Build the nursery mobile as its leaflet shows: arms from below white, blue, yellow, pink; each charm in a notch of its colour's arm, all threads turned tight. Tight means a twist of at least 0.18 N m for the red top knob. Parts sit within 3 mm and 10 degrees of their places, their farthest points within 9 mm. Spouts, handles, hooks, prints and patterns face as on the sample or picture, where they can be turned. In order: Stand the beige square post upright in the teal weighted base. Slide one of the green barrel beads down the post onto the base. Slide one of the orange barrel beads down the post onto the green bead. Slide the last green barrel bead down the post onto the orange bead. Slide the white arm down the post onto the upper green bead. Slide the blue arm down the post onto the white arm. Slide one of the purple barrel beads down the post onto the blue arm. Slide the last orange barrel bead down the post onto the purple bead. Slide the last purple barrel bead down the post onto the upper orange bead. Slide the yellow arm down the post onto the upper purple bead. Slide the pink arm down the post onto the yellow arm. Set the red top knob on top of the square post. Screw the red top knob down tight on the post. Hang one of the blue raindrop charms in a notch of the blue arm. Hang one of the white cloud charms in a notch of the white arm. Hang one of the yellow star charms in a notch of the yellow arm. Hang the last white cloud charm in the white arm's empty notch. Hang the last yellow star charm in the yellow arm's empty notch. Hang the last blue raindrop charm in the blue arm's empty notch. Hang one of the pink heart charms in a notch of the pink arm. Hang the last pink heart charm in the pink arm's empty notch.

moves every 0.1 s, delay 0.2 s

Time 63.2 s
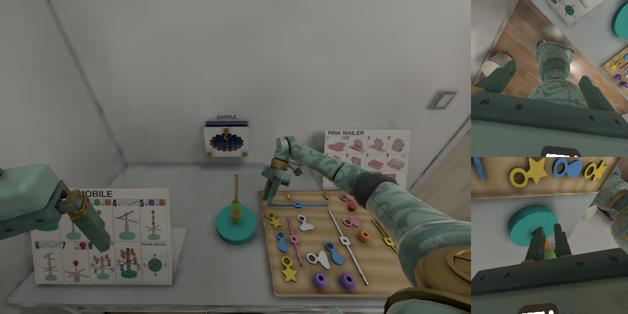C534 R528625354466581452537465414017e584575317 L439559271501600499589500546110e386497223 E473534

R523505497497515490500
R523505497497515489500
R524504498497515489500
R524504498497516490500
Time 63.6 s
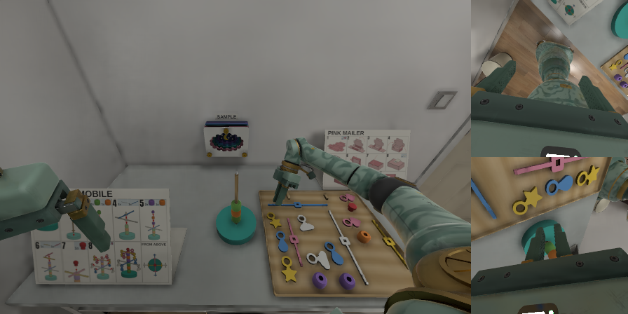C534 R539627353469585457507457410017e593575312 L439559271501600499589500546110e386497223 E473534

R523504497497516490500
R524504497497515490500
R524504498497515490500
R523504497497516489500
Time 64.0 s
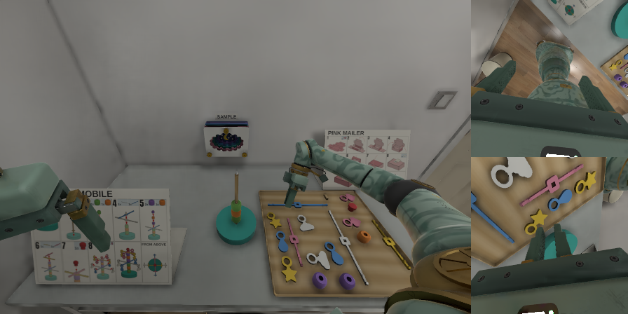C534 R549629352472587460479454414017e598573309 L439559271501600499589500546110e386497223 E473534

R523504497497516489500
R523504497498515490500
R524505497498515490500
R524504497497515489500
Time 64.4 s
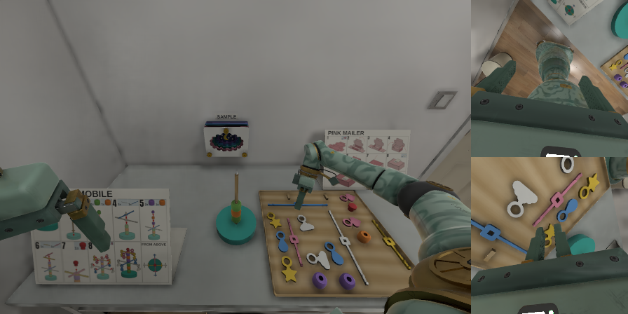C534 R557631351476589462456455422017e602572306 L439559271501600499589500546110e386497223 E473534

R524504498497516489500
R524504497497516490500
R524504497497516490500
R524504497497515489500
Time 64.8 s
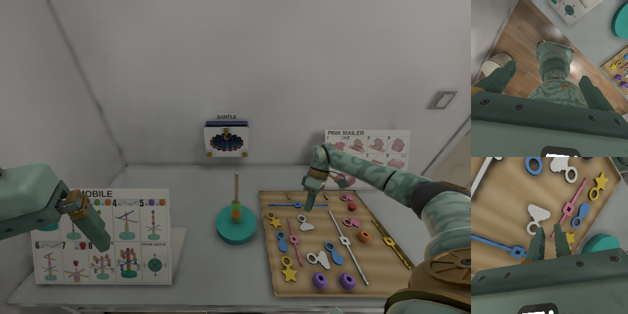C534 R568633350481591463433461437017e605570304 L439559271501600499589500546110e386497223 E473534

R523504497498515489500
R524503497498515490500
R524503497497516490500
R524504497497516490500
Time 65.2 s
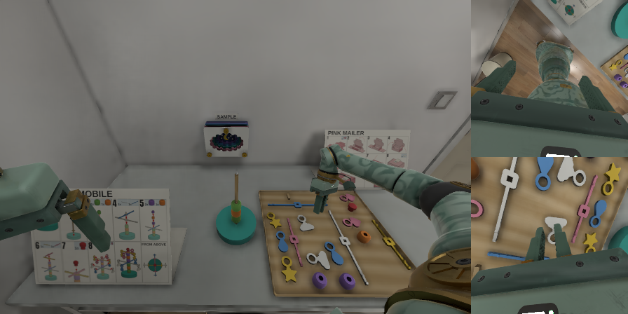C534 R579635348487592463414471458017e609567301 L439559271501600499589500546110e386497223 E473534

R524504497497516489500
R524503497497515489500
R523504496497515490500
R521504497498514491500
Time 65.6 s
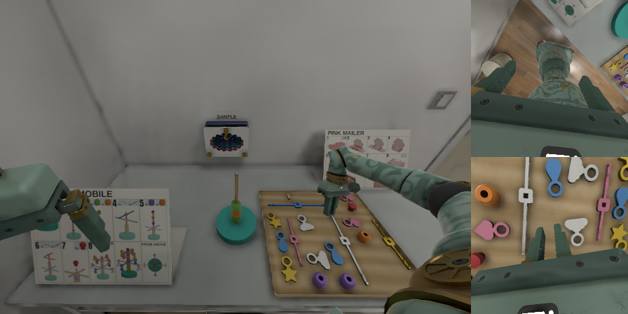C534 R589637347492592461403484482017e610566300 L439559271501600499589500546110e386497223 E473534

R518503497498512492500
R514501498499509493500
R510501498499506495500
hold
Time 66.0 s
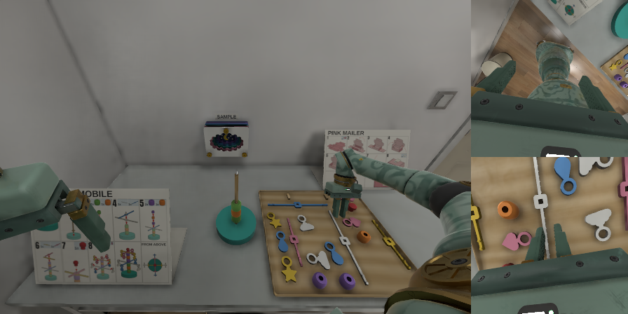C534 R597638346495591459400495499017e610566300 L439559271501600499589500546110e386497223 E473534

R501500500
R500499500500500500500
hold
R500501499
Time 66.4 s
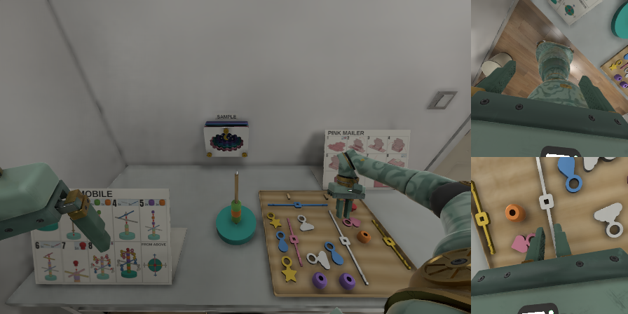C534 R600639346497591458400499505017e610566300 L439559271501600499589500546110e386497223 E473534

R500510497e499509497
R499520494
R500526493
R500526494
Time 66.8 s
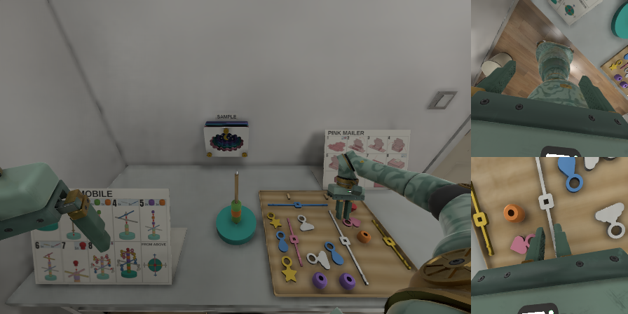C534 R600643344497591458400499505017e610569299 L439559271501600499589500546110e386497223 E473534

R500522495
R500516497
R500508499
hold
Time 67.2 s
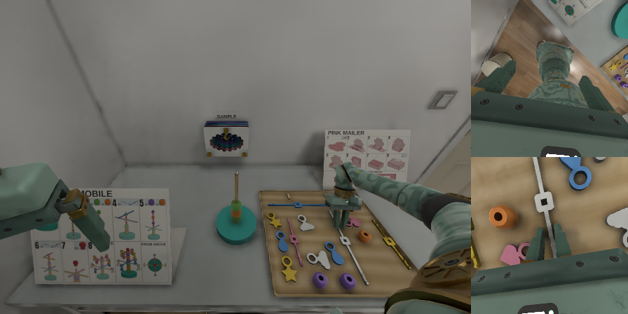C534 R600652342497590458400499505017e608573299 L439559271501600500589500546110e386497223 E473534

hold
R500499500500500500483
hold
hold
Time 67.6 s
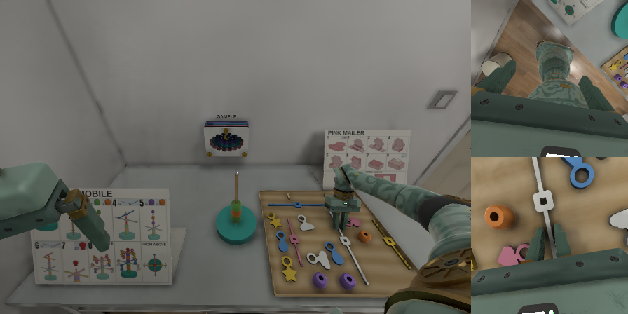C534 R600653342497591458400499505015e607574299 L439559271501600499589500546110e386497223 E473534

hold
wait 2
R500488499
R498476499
R492469499500495500500
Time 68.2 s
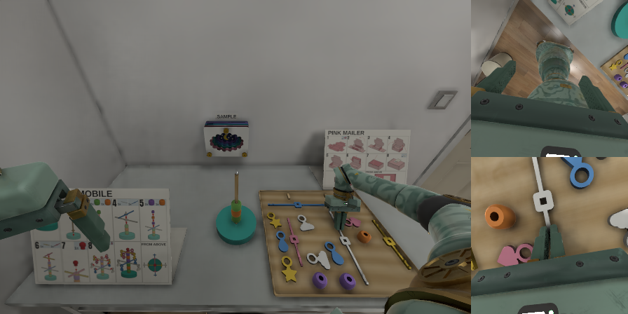C534 R599651342497591458400499505005e608573299 L439559271501600499589500546110e386497223 E473534

R483468498500489500500
R476472499500484500500
R473478499500482500500
R471481499499481500500
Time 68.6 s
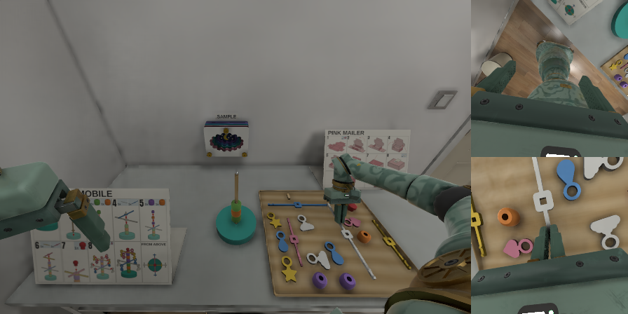C534 R595640342502591459400500494005e611567298 L439559271501600499589500546110e386497223 E473534

R471481499499481500500
R471482499500481500500
R470482499500481501500
R470482499499481501500
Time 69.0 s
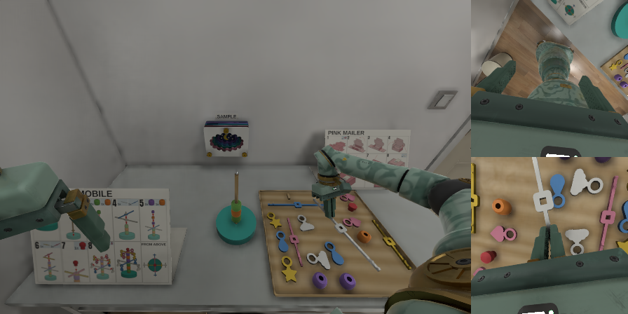C534 R581631342515591462407500463005e609565302 L439559271501600499589500546110e386497223 E473534

R470482499499481500500e488493515
R471482499500480500500e488489516
R471481500500480500500e487488516
R470482499500481500500e485489516
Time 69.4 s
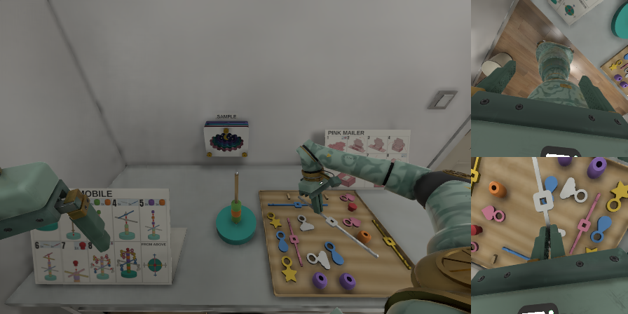C534 R568623342526591468422500438005e604562308 L439559271501600499589500546110e386497223 E473534

R470482499500481500500e483488517
R470482499500481501500e482487517
R471481499499481501500e482485516
R470481498499481500500e481482516
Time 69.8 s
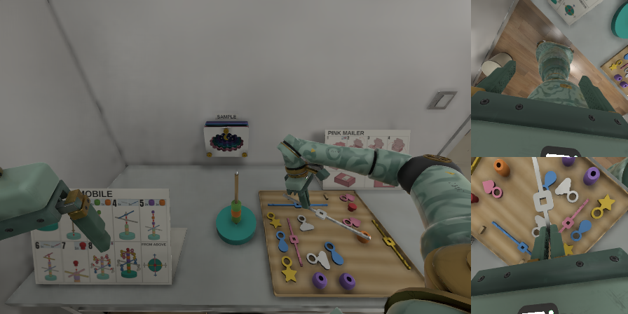C534 R556615342534591477442500418005e598557315 L439559271501600499589500546110e386497223 E473534

R470481497500481500500e478483516
R470481496500481500500e480480514
R470481495500480500500e479478513
R470481495500480500500e477477512
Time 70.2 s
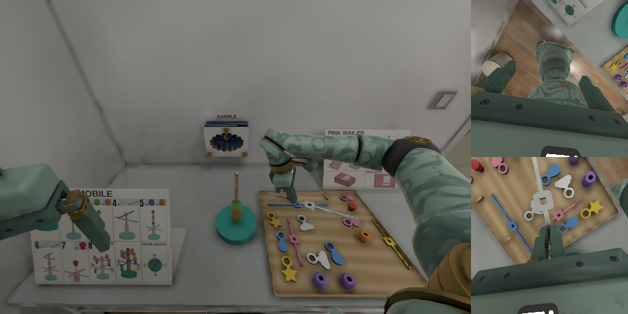C534 R545608341539591486465501406005e591552320 L439559271501600499589500546110e386497223 E473534

R470480495500481501500e474476511
R470479494500481501500e474475509
R470479494500481500500
R470478494500481500500
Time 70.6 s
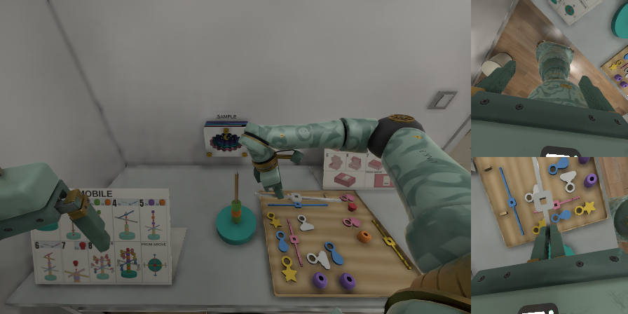C534 R530598339542591499497501400005e579539326 L439559271501600499589500546110e386497223 E473534

R469478495500481500500
R469477496500480500500
R469476496500480500500
R469476497500481500500
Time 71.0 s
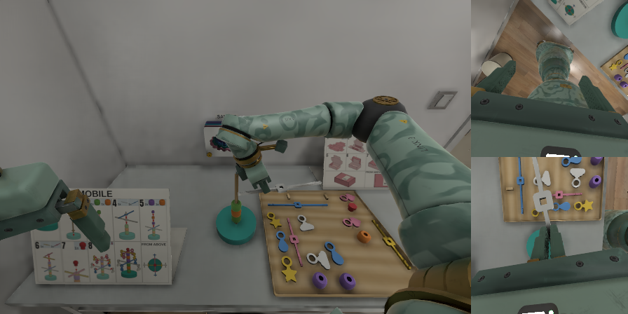C534 R517589337541591512525501403005e567532328 L439559271501600499589500546110e386497223 E473534

R468476499500481501500
R468477501500481501500
R468480504500481500500
R468487513500482500500
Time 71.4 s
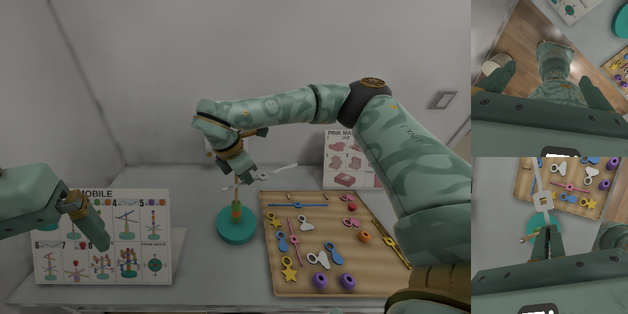C534 R505580336536591521548501413005e559526329 L439559271501600499589500546110e386497223 E473534

R470494519500483500500
R476499520501487501500
R484501516501491501500
R492501509
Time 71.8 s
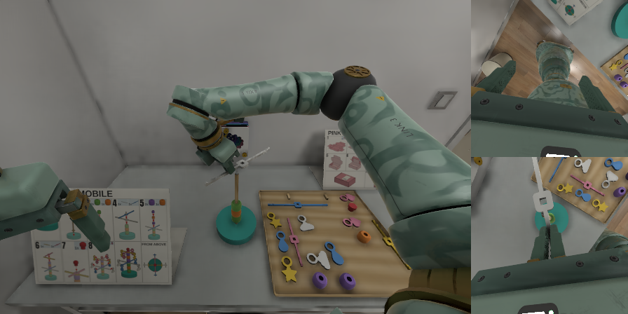C534 R492576342530591529569500428005e549521327 L439559271501600499589500546110e387497223 E473534

hold
R500500500
hold
R501500498
R502501491
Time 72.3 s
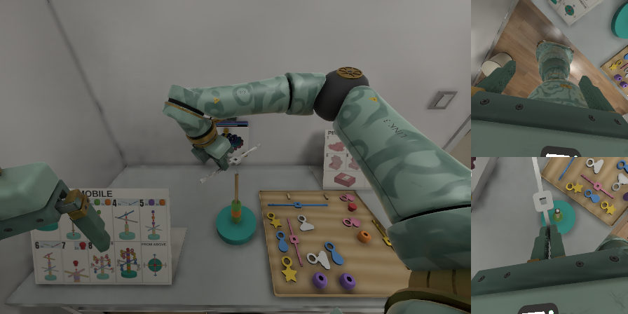C534 R489576345528591532573501432005e546521328 L439559271501600499589500546110e386497223 E473534

R503502485
R503505484500499499500
R502508488
R501510494
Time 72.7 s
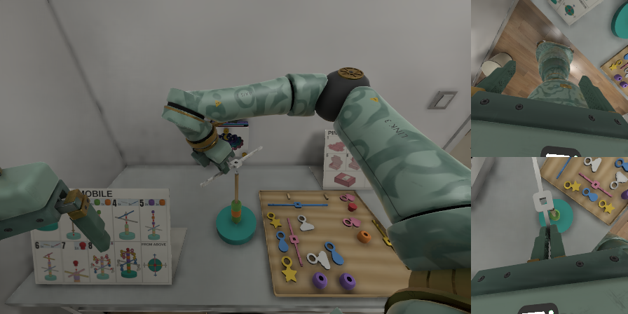C534 R490577341528591532573502432005e547521328 L439559271501600499589500546110e386497223 E473534

R501510498
R501510500
R500509500
R500509499
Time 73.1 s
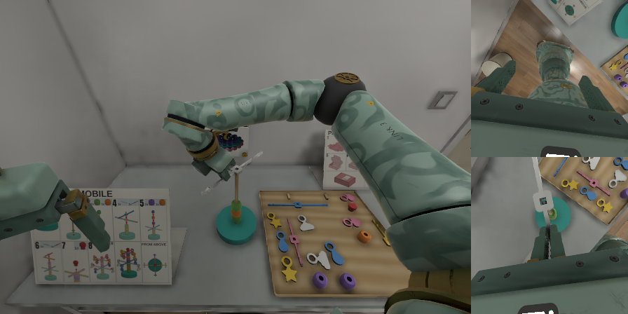C534 R490582339528590532573501432005e547524328 L439559271501600499589500546110e386497223 E473534

R500509499
hold
hold
hold
